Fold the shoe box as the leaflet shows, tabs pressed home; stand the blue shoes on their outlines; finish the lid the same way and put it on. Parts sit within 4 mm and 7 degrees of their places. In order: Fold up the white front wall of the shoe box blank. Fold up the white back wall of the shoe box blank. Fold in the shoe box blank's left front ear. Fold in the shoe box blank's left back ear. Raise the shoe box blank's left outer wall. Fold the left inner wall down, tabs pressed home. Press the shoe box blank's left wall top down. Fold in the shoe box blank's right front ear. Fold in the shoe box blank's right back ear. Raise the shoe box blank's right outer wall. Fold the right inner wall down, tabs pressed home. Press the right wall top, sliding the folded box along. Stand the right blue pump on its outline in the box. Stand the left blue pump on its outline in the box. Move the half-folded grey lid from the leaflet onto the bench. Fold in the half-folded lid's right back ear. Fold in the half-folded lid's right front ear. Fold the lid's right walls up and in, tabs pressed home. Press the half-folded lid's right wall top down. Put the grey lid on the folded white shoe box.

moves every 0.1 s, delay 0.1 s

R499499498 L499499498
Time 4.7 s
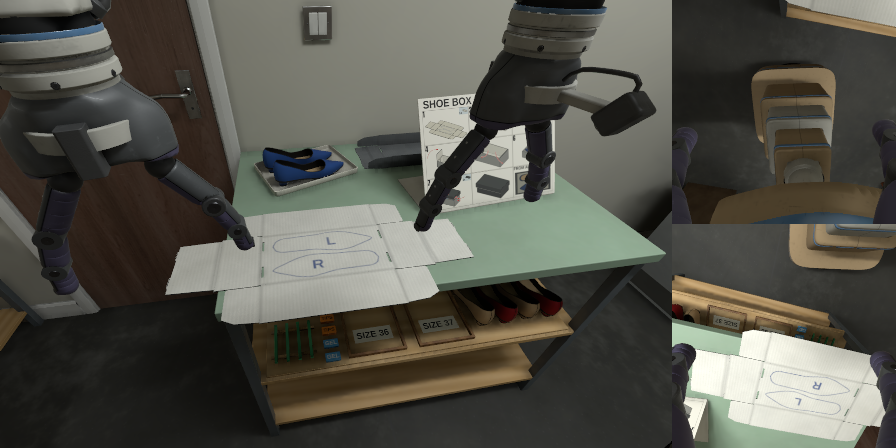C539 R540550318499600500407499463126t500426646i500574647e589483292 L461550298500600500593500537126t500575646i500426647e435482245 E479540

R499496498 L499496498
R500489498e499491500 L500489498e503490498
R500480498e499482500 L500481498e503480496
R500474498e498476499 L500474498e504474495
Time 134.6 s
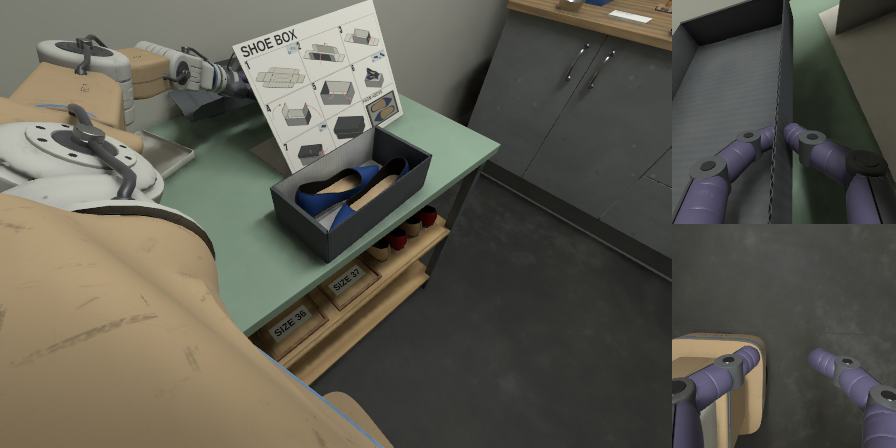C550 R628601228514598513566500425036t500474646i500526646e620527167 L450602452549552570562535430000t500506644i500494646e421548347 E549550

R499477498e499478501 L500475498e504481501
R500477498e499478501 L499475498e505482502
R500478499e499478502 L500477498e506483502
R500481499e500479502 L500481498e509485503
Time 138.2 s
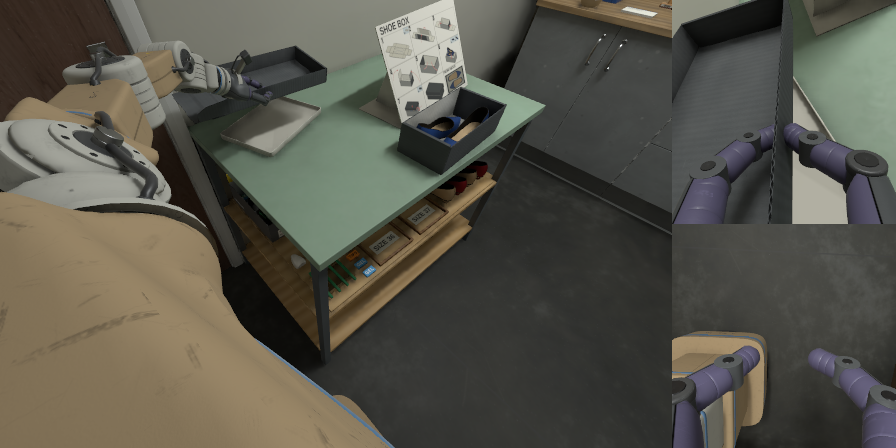C549 R630602229515598513566500425036t500474646i500526646e621528169 L452604453549552569562534430000t500506644i500494646e427552349 E549550

hold
hold
hold
hold
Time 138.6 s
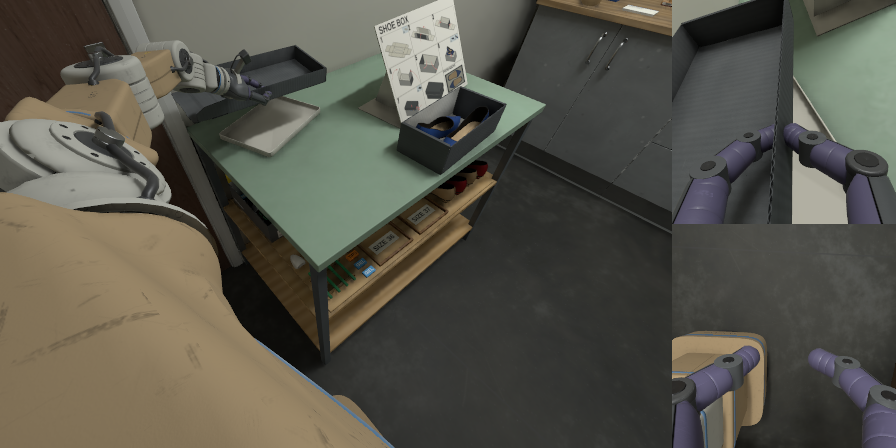C549 R629602229515598513566500425036t500474646i500526646e620528168 L451604453549552569562534430000t500506644i500494646e426552349 E549550

hold
hold
hold
Rt500495500i500505500 L503500490
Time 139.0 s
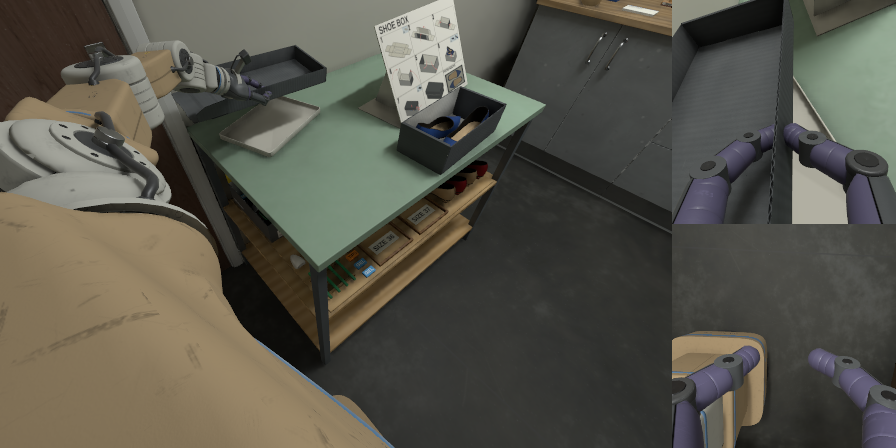C550 R629603229514598513566500425036t500474646i500526646e620528168 L451604453549552569562534430000t500506644i500494646e426552349 E549550

Rt500483500i500517500 L507500484
Rt500472500i500528500 L510500480e473490487
Rt500465500i500535500 L512499480
Rt500467499i500538497 L513502478500500499500
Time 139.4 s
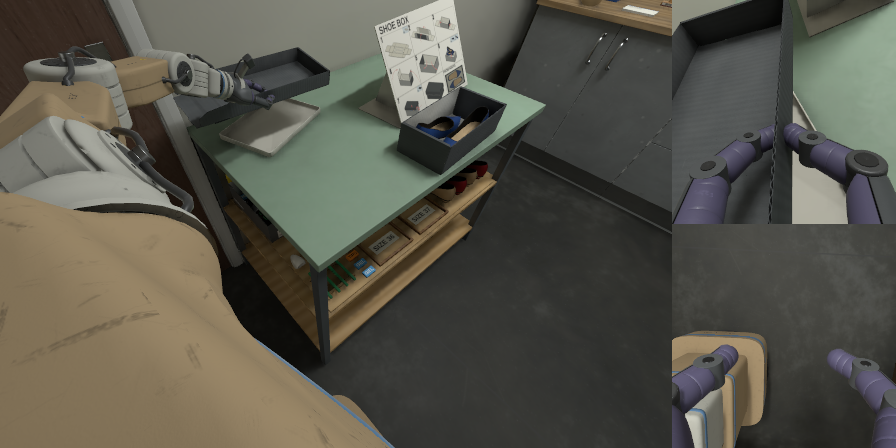C549 R629602229514598513566500425078t500452646i500546647e621528168 L455604448549553570562535430000t500506644i500494646e418551344 E549550

Rt500468492i500538488 L517503472
Rt500466481i500538481 L524505461499499499500
Rt500474482e500499502 L529506452499499498500t500478488i500535475e498467499
Rt500486488 L530506449e499476498
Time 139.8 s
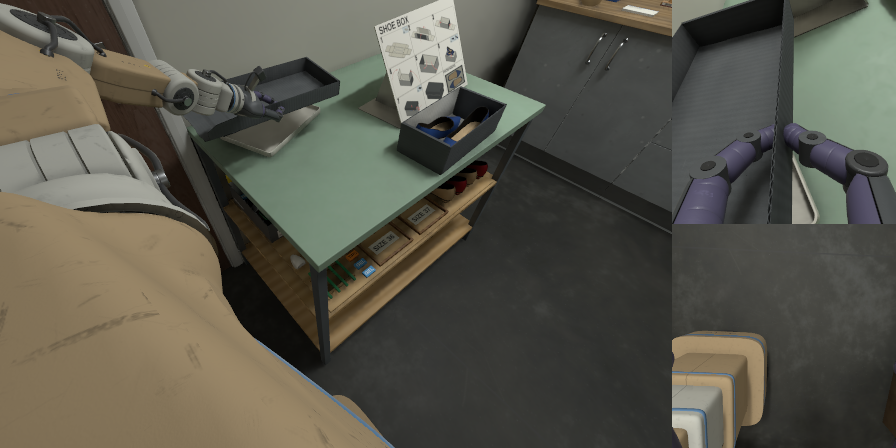C550 R629603229514598513566500425126t500407635i500593635e621528168 L463607435549553570563534430000t500506644i500494646e413539343 E549550

Rt500495495 L529506450499500498500e500487499
L530507450e498493498
L530506451499500498500e500500500
L530506452e499508500
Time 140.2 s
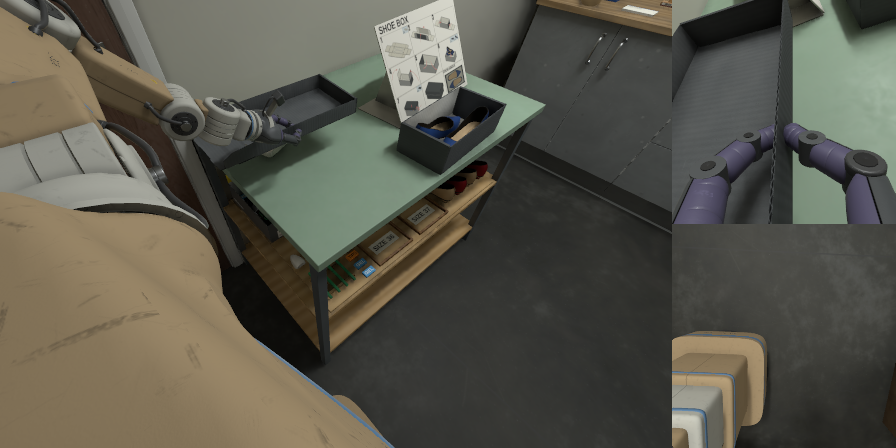C549 R629603229514598513566500425126t500399626i500601629e620528168 L476610415549552570565531431000t500506645i500494646e412531342 E549550

L530507452499500499500e499513501
L530506452499500499500
L530506452499500498500
L530506452
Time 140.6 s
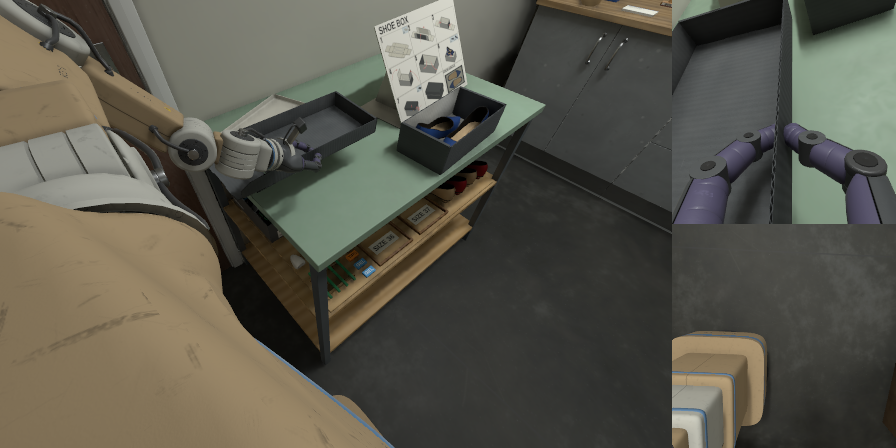C549 R629603229514598513566500425126t500398626i500601629e620528168 L489614395549553569566529431000t500506645i500494646e412535342 E549550

L530507453500500499500
L531508452500499499500
L532508454500499498500
L532509455
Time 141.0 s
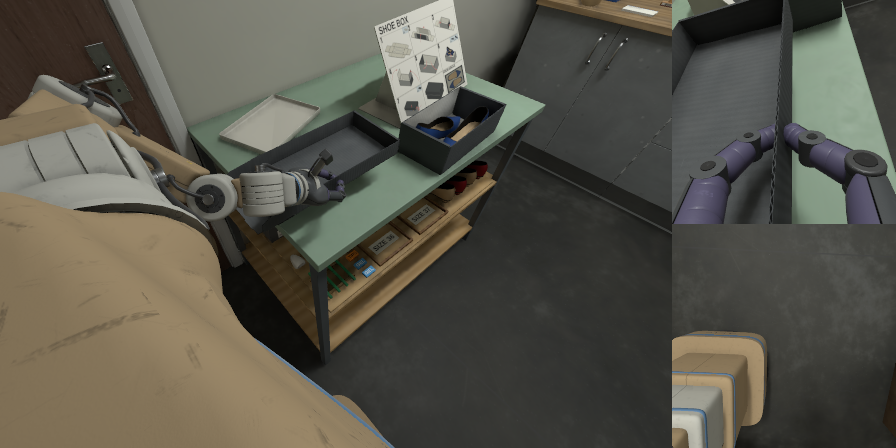C549 R629603229514598513566500425126t500398626i500601629e620528168 L502617376549552569568527431000t500506645i500494646e412556339 E549550

L533512456
L533515458500500500500
L527522466
L519531476
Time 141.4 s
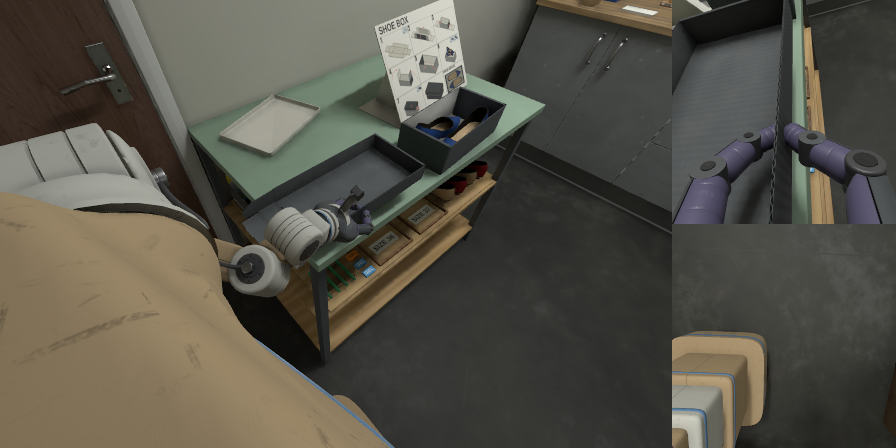C549 R629603229514598513566500425126t500398626i500601629e620528169 L516623359550553569568525431000t500506645i500494646e424593321 E549550

L509532488
L502525495t500479488i500534477
L499514499t500490495i500518491
L499506499500501500500t500501500i500500501
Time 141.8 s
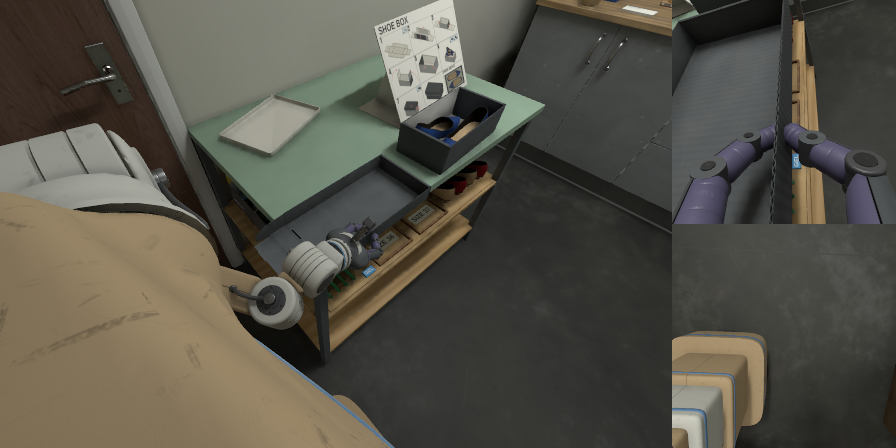C549 R629603229514598513566500425126t500398626i500601629e620528169 L519635354550552569568526432000t500506645i500494646e430600312 E549550

Lt500502500i500498500
Lt500504500i500496500
L499498500t500506500i500493499
Lt500507500i500493499
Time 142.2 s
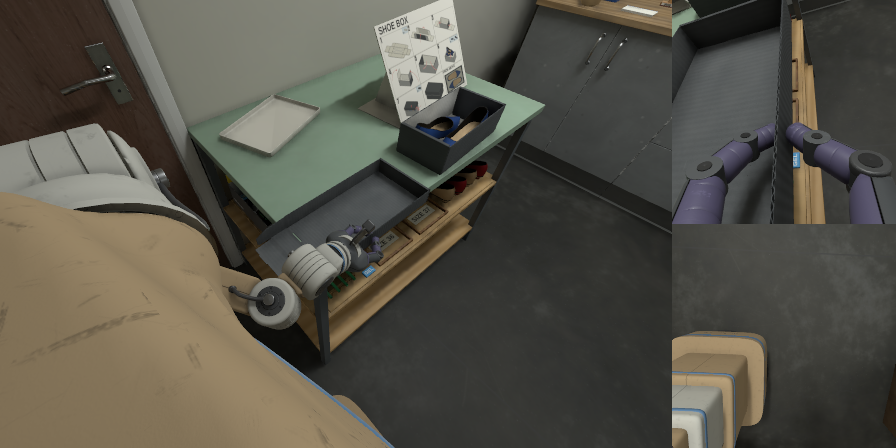C549 R629603229514598513566501425126t500398626i500601629e620528169 L519636354550552569568526431003t500510645i500491647e429600313 E549550

Lt500504501i500495500
hold
hold
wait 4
R498498500 L498500501
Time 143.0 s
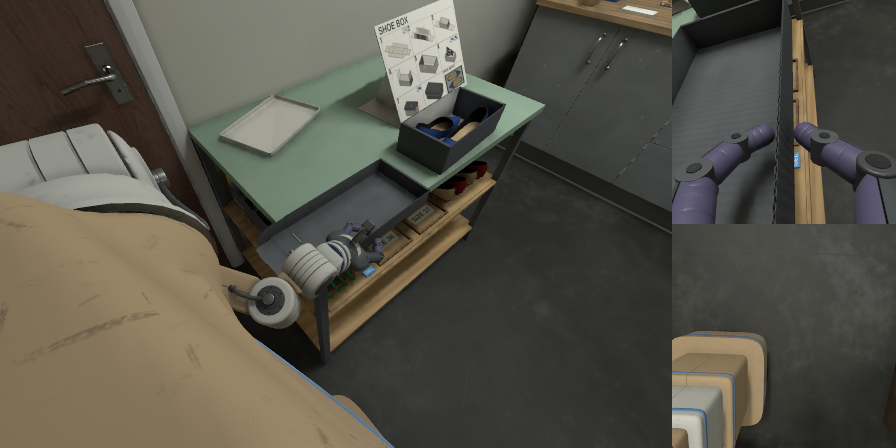C549 R629603229514598513566501425126t500398626i500601629e620528169 L519636354550552569568526431014t500516646i500485646e429600313 E549550

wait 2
R499499500
hold
L499496499
L500484500
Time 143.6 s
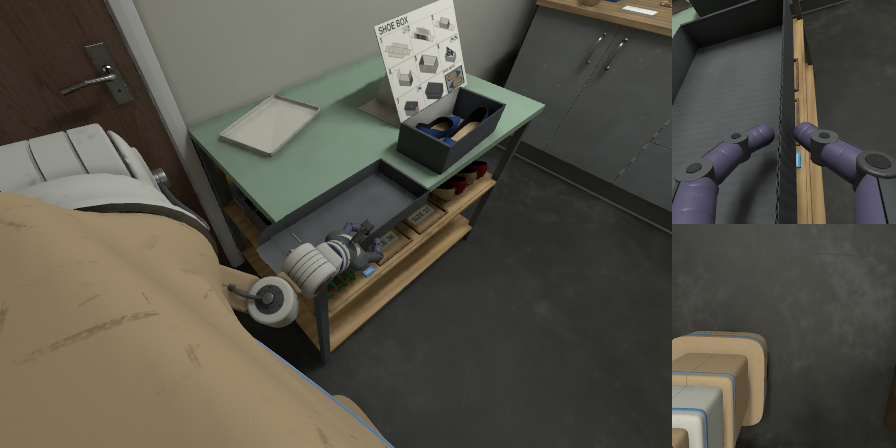C549 R629603229514598513566500425126t500398626i500601629e620528169 L519636355550552569568526431014t500516646i500485646e429599313 E549550

L500472500t500506500i500494500e506501503
L501469499500505500500t500511500i500489500
L502473499500510500500
L503482498500515500500
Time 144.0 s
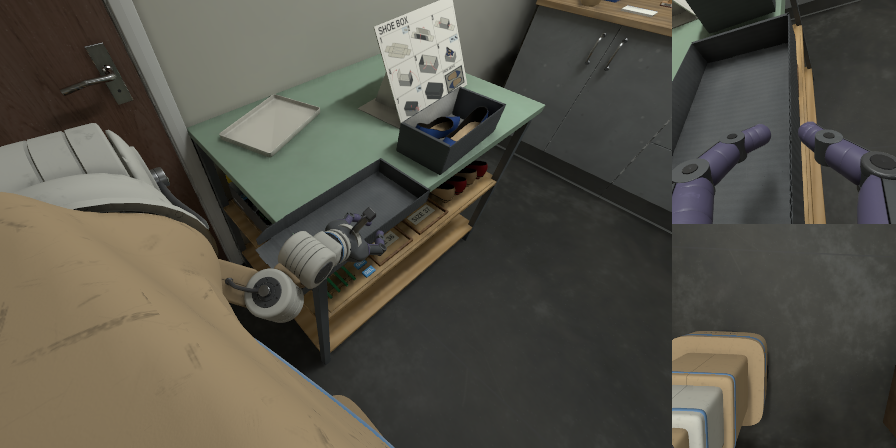C549 R629603229514598513566501425126t500398626i500601629e620528169 L519627355552552568566526429024t500521646i500481646e429598316 E549550

L504488496499518501500
L504493494497519503500
L504494493496518504500
L504495493496518506500
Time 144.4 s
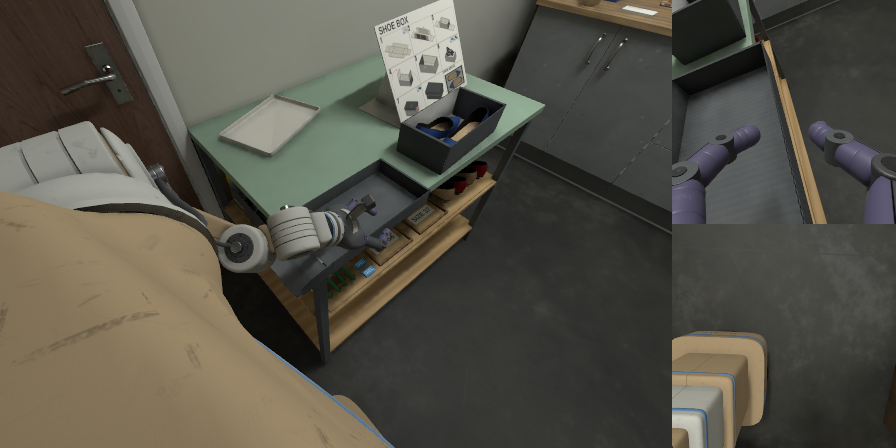C549 R629603229514598513566500425126t500398626i500601629e620528169 L522622353565554553547526416035t500527646i500474646e420579332 E549550

L504495493495518508500
L504495493495518509500
L504496493495518509500
L506497493496518509500
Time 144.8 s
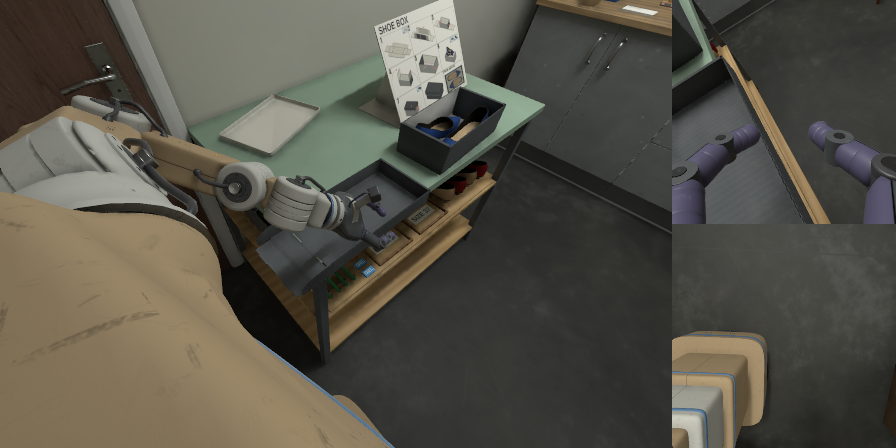C549 R629603229514598513566500425126t500398626i500601629e620528169 L525620350570563533522525406036t500527646i500474646e420562343 E549550

L507496492497518509500
L507496491498517509500
L507495490499517509500
L507496489499518510500
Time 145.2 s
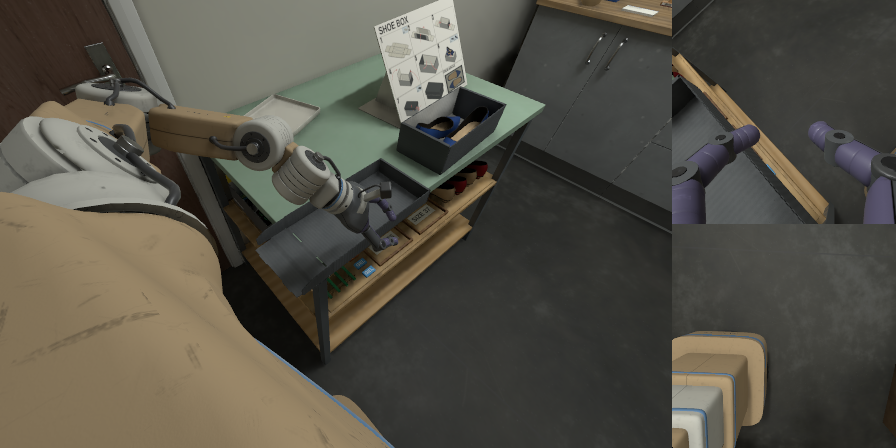C549 R629603229514598513566500425126t500398626i500601629e620528169 L528619347568572514495523403036t500527646i500474646e425560347 E549550

L507497488500518510500
L506497488501517509500
L506497487501517509500
L505498486502517509500
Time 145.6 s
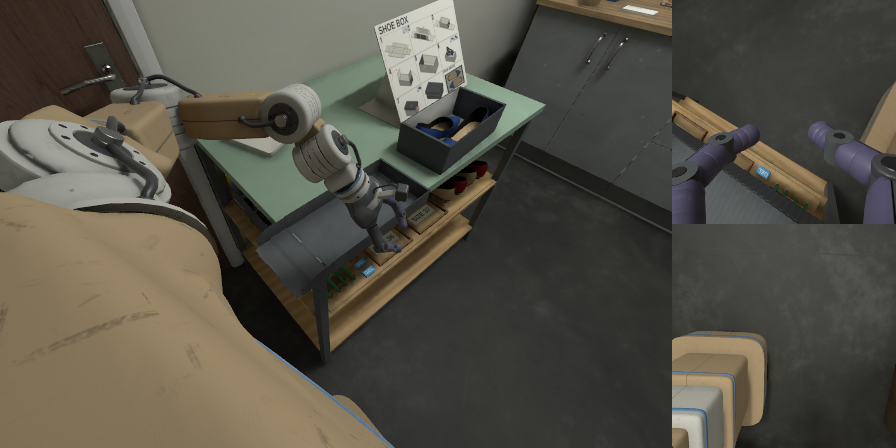C549 R629603229514598513566500425126t500398626i500601629e620528169 L531618342559581497468520407036t500527646i500474646e436561350 E549550

L505498486502517508500
L504499485503517508500e531492507
L503499484504517508500e531485508
L501499483505518508500e531485506
